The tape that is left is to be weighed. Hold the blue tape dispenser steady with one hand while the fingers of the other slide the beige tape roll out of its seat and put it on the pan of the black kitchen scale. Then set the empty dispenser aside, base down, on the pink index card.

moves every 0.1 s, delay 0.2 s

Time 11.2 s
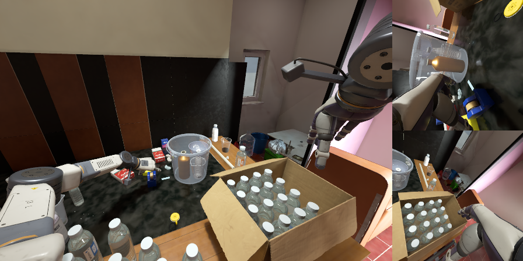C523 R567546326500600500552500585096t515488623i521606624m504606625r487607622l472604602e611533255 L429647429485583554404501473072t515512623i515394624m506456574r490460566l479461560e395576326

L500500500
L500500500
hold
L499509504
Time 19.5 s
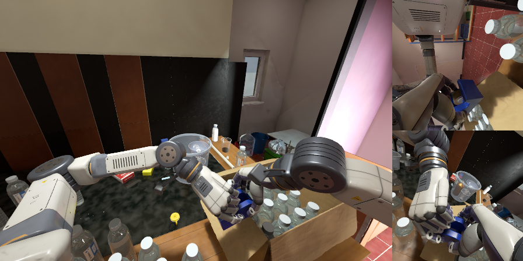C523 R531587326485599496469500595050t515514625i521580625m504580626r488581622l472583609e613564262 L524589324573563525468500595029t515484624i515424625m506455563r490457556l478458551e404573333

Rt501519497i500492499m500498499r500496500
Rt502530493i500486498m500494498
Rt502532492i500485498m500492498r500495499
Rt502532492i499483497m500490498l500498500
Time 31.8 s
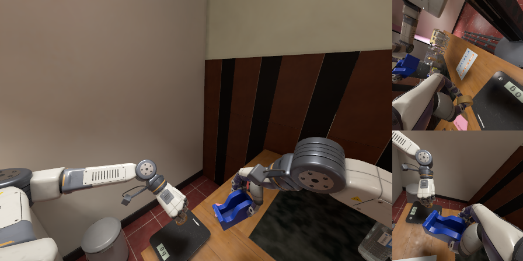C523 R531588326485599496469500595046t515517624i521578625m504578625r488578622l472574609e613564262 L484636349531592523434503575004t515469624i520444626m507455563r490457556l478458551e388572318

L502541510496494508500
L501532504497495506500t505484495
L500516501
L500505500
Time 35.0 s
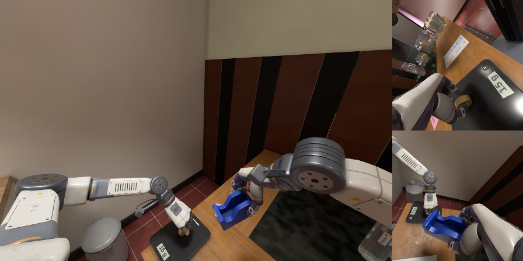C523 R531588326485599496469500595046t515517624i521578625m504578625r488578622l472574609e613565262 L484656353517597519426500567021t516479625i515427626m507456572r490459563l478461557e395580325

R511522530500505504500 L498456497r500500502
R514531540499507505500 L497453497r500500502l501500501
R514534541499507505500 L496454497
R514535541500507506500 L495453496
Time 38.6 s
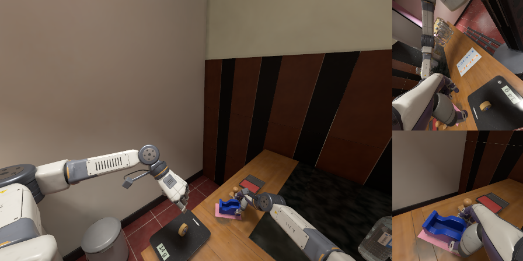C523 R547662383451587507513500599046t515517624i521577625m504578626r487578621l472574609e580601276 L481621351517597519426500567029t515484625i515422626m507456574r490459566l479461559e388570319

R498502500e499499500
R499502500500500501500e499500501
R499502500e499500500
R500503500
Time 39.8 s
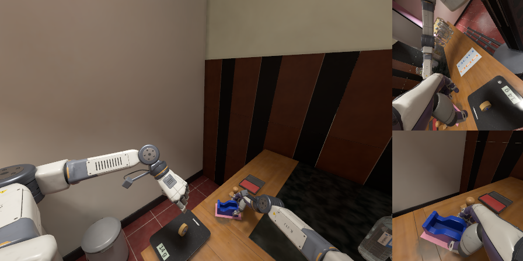C523 R546664383450586507514500599046t515516624i521577625m504578625r487578621l472574609e578601277 L481621351517597519426500567029t515484625i515422626m507456574r490459566l479461559e388570320

Rt502530493i500483497r501496500
R501500499t500515498i500492499m500496499r500498500
Rt500499500i500501500m500501500r499500500
Rt500498500i500502500m500502500r500502500l500503500
Rt500496500i500504500m500504500r500505500l500505500
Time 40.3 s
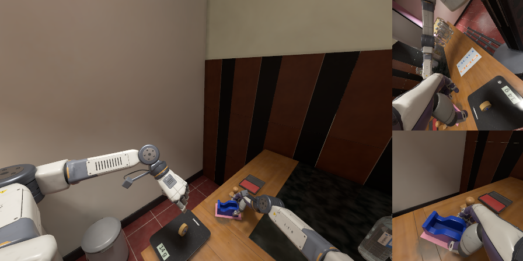C523 R546664383450586507514500599048t515515625i521578626m504578625r487578621l472574609e579601277 L481621351517597519426500567029t515484625i515422626m507456574r490459566l479461559e388570319

Rt500489499i500511500m500511500r501512500l500514500
Ri500511500r500510500l500514499
Rt500494500i500505500m500505500r500505500
Ri500501500m500501500r500501500
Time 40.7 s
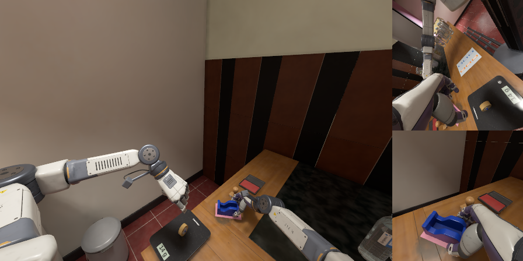C523 R546664383449586507514500599067t515506624i521588626m504588626r487588621l472589609e579601277 L481621351517597519426500567029t515484625i515422626m507456574r490459566l479461559e388570319

R503493500t500498501i500502500m500502500r500503500l500504498
R508482499t500498500
R512469498
R513461497
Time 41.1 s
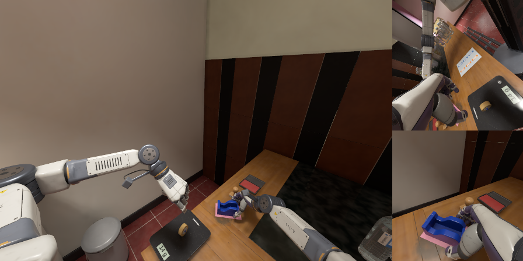C523 R548661383450586507514500599073t515503625i521591626m504590626r487591621l473589609e582599276 L481621351517597519426500567029t515484625i515422626m507456574r490459566l479461559e388570319

R513456498
R512455498500500500500
R511454499
R510455499
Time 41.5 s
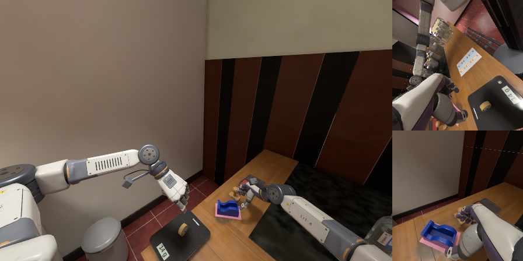C523 R553643382450586507514500599074t515502624i521591626m504591625r487592621l473589609e592590274 L481621351517597519426500567029t515484625i515422626m507456574r490459566l479461559e388570320

R507466499
R504484499
R500497500
hold
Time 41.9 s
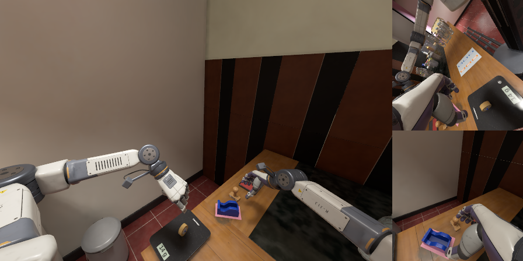C523 R556629381450586507514500599074t515502624i521592626m504591625r487592621l473589609e597583273 L481621351517597519426500567029t515484625i515422626m507456574r490459566l479461559e388570320

hold
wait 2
R500501500
hold
hold
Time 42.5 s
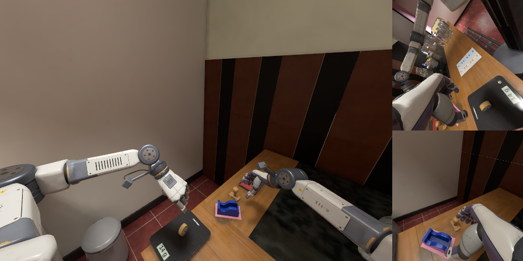C523 R556630381450586507514500599074t515502624i521592626m504591625r487592621l473589609e597583273 L481621351517597519426500567029t515484625i515422626m507456574r490459566l479461559e388570320

hold
hold
hold
hold
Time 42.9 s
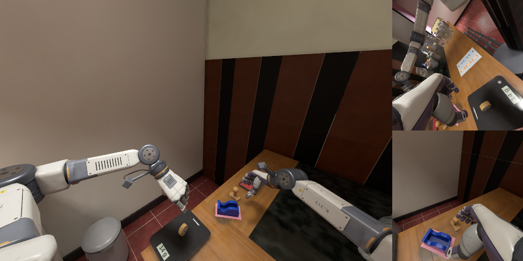C523 R556630381450586507514500599074t515502624i521592626m504591625r487592621l473589609e597583273 L481621351517597519426500567029t515484625i515422626m507456574r490459566l479461559e388570319

hold
hold
hold
hold
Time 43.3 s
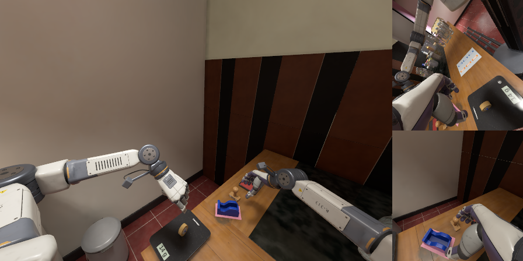C523 R556630381450586507514500599074t515502624i521592626m504591625r487592621l473589609e597583273 L481621351517597519426500567029t515484625i515422626m507456574r490459566l479461559e388570319

done
